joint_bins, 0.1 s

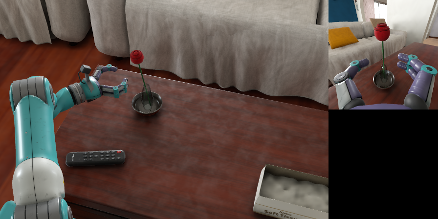R joints -30 74 73 -135 97 -151, 630 81 189, 74 -67 0, -67 -74 1, 55, tips 0 -35 113, 10 34 114, -10 35 114. Torso joints 306. Camera -274 -364 1124, 64 22 -74, 30 -95 -2

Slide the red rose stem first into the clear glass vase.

125 127 131 129 131 128 134 128 128 128 128 128 128 128 128 128 128
